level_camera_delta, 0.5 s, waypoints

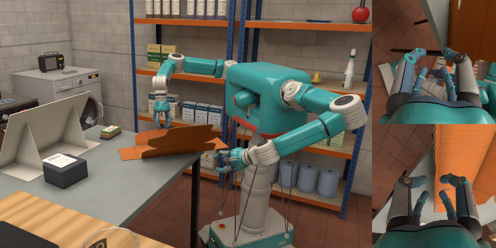R -108 537 1469, 6 99 -15, -45 -11 -89, 36, tips 0 -25 123, 25 0 123, 0 24 123, -25 0 123. L 149 542 1080, -60 49 63, -67 -74 -6, 48, tips 0 32 128, 30 0 129, 0 -30 128, -30 0 128. Base. Camera 1424, 1 34 94, 100 -2 0

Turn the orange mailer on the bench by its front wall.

R500500500500500500501t500500500i500500500m500500500r500500500 L500500500500500500578t500572471i575500470m500425471r424500470 B500500500
